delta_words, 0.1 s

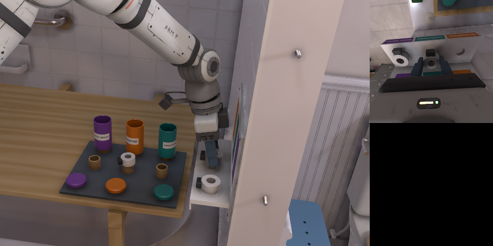R 103 523 760, 24 97 -3, 11 0 99, 41. Base. Camera 735, 4 50 86, 100 -7 0

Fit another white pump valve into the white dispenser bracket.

R down 13 close 10 B500500500
